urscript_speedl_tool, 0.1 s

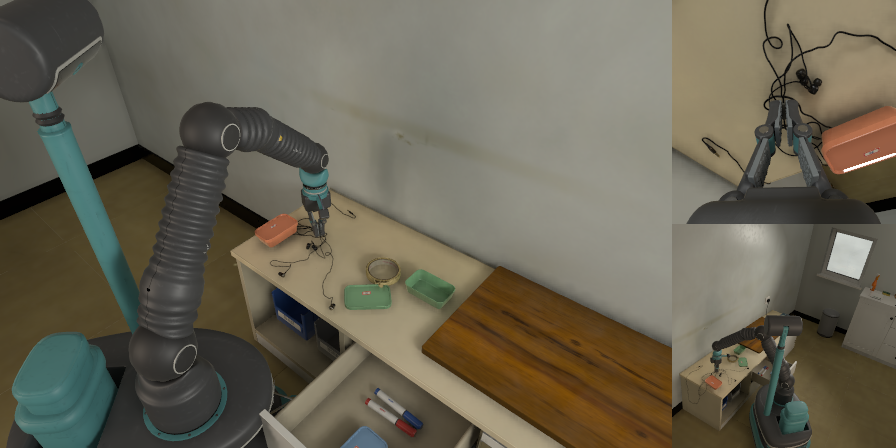R -86 839 1064, 0 100 0, -96 0 -30, 4. Camera 1282, -3 61 79, 100 4 0

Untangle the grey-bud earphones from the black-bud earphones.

speedl(in_tool([0.000, 0.000, 0.000, 0.00, 0.00, 0.00]), a=5)
rq_move(252)
